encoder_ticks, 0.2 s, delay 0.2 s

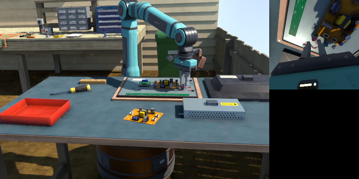R joints -37 -4 110 0 74 -93, 497 326 900, 0 0 -100, -78 -63 0, 24. Base. Camera 1706 240 1296, -93 -12 -33, -12 99 -4
1630,2002,3303,2050,2887,995,24,0,0,2048

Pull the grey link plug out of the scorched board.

1676,1943,3301,2050,2949,1132,24,0,0,2048
